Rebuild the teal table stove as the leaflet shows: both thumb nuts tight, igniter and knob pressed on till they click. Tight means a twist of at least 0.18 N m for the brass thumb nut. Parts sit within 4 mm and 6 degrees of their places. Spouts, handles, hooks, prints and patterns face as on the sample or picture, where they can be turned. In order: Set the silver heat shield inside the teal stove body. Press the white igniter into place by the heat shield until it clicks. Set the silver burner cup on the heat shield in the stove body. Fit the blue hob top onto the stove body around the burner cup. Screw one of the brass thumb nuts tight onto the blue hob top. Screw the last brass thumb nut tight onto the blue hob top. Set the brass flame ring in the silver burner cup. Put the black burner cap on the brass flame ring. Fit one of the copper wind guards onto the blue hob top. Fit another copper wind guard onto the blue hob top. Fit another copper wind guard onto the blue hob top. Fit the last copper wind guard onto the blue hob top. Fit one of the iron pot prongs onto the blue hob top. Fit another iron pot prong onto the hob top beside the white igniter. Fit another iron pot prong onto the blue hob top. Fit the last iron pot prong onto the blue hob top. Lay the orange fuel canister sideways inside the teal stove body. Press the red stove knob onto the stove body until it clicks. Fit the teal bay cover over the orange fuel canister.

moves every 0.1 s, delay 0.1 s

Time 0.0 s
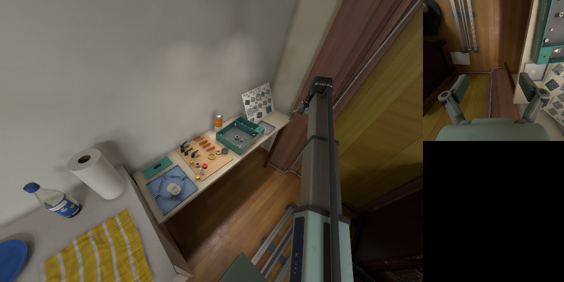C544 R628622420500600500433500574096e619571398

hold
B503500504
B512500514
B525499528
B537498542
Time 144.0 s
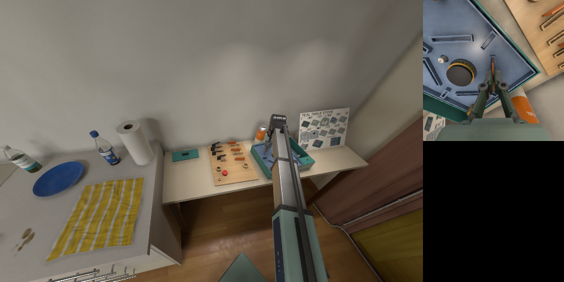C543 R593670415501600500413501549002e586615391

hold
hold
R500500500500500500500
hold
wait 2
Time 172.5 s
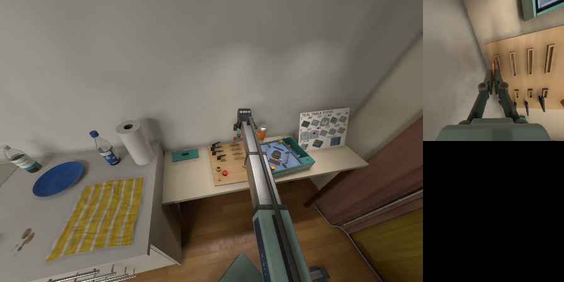C544 R553667440501598517493517402002e554611405

R557484483495511500500
R557487483496512500500
R558489482496511501500
R559490482495511502500
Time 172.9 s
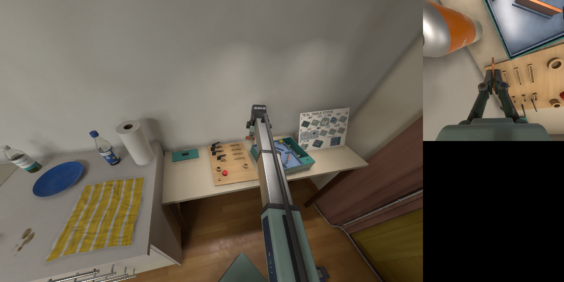C544 R574661434503599512479512403002e571606402

R559492482495511502500
R559494482495511501500
R559497482496511501500
R558501483496511501500
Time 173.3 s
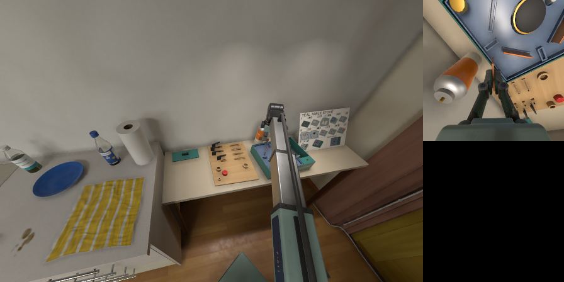C543 R595658428502600505466506406002e591604400

R554508484496511501500
R546515486496510501500
R532520490498508501500
R518521494499505501500
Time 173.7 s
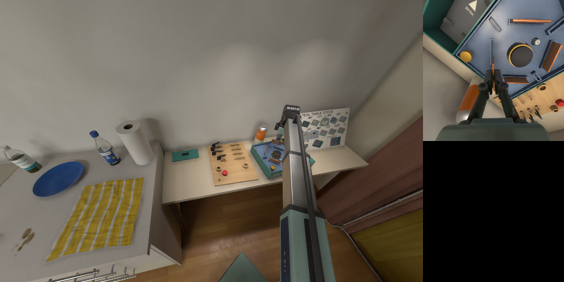C543 R613662422500600501453501411002e606608398

R508515497
hold
hold
hold
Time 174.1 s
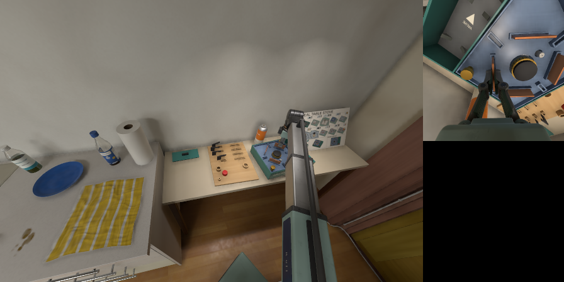C544 R617667421500600500451500413002e608611397

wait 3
R499500500
R499502500500500499500
R499504501
R500505501
R500505500
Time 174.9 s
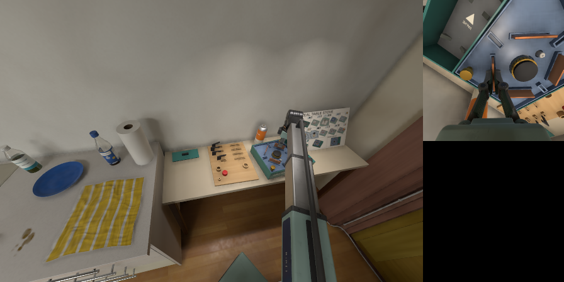C544 R616668421501600500451500413002e608612398

R500505500
R500505500
R500505500
R500504500
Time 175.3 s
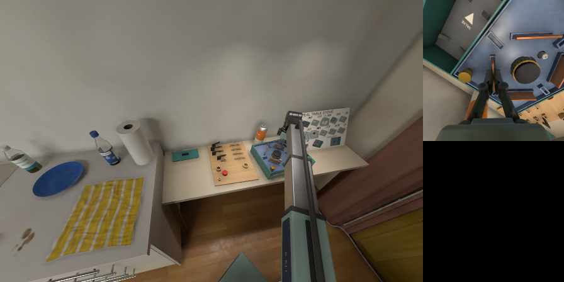C544 R616670421501600500451500413002e608614398

hold
hold
hold
R500501500499500500510
R500501500499500500509
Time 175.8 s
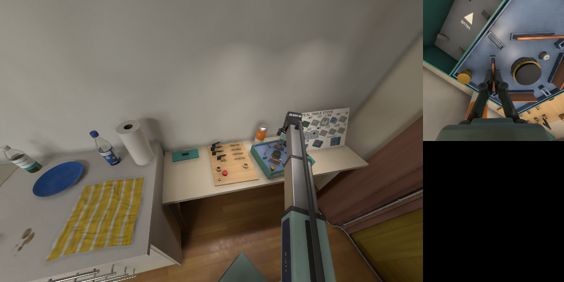C543 R616670421501600500451500413002e608614398

hold
hold
hold
hold
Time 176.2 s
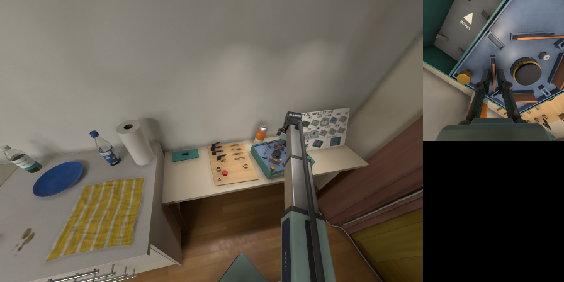C543 R616670421501600499451500413015e608615398

hold
hold
hold
hold
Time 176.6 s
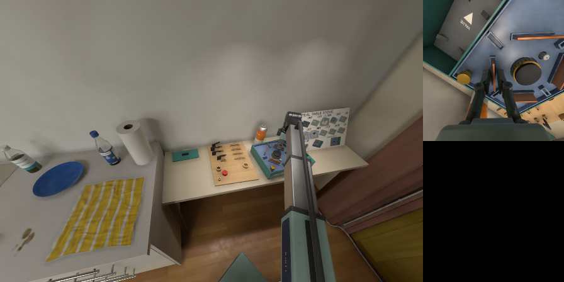C544 R616670421501600499451500413015e608615398

R500500500500500500493
hold
hold
hold
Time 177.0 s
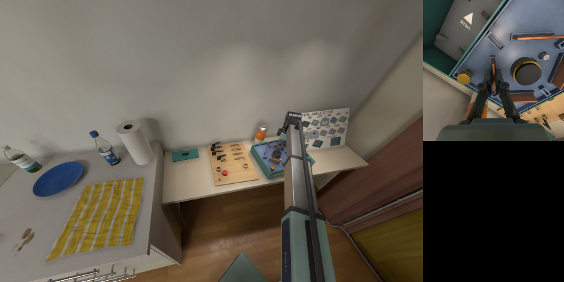C543 R616670421501600499451500413006e608615398

R500500500500500500509
hold
hold
hold
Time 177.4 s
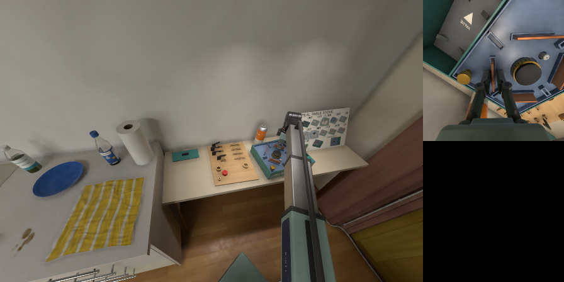C544 R616670421501600499451500413015e608615398

hold
hold
hold
hold
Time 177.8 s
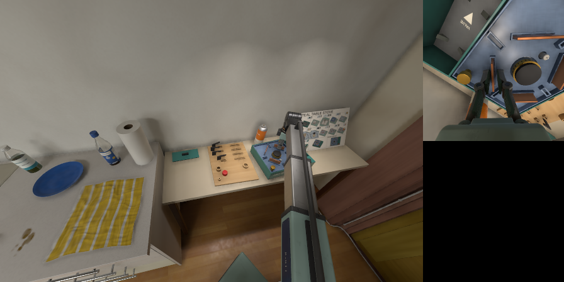C543 R616670421501600499451500413015e608615398

hold
hold
hold
hold
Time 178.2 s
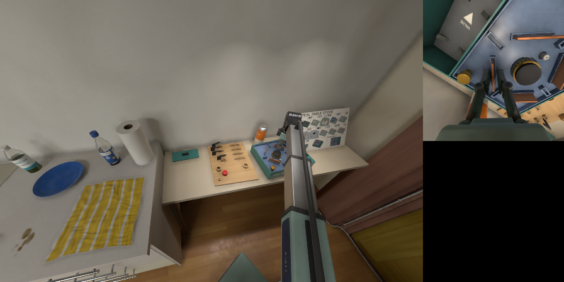C543 R616670421501600499451500413015e608615398

hold
hold
R500489500
R498478500500502500500
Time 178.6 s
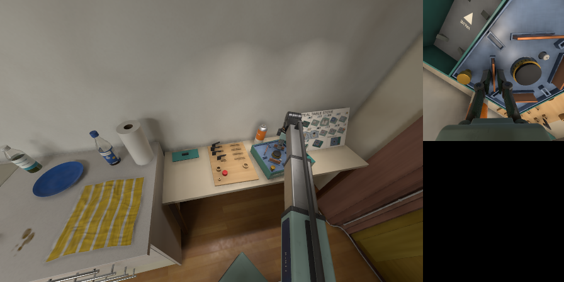C544 R616670421501600499451500413015e608614398

R489472499500510500500
R476474497500519500506
R459482495501529500500
R446489492501536500500
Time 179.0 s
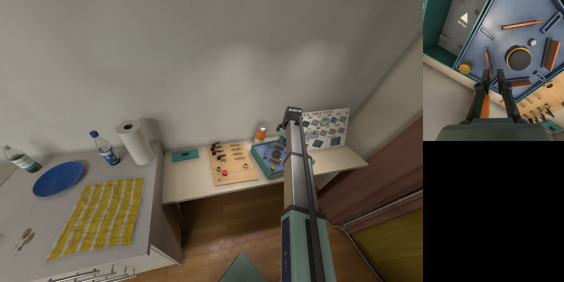C544 R609661420501600500434500424021e601606397

R438496491500540500500
R435500490499542500500
R435503491499543501500
R435505491500543501500
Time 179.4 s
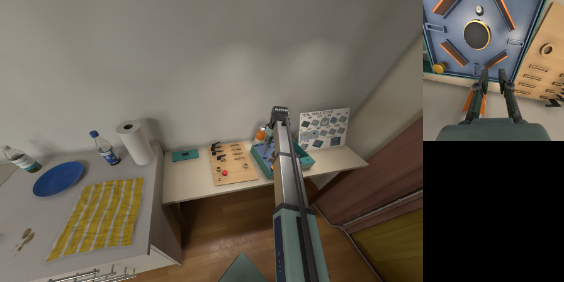C543 R586660417501600499406500466021e581605393

R435506492500543500500
R435507492500544500500
R435507492500544500500
R435507491500543500500
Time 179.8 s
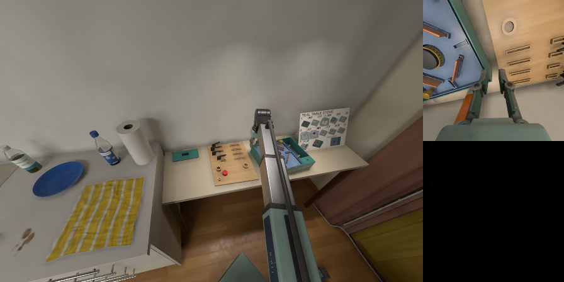C544 R563662414500600499402501519021e561607390

R435507491500543500500
R435507491500543500500
R436508491500543500500
R436508491501543500500
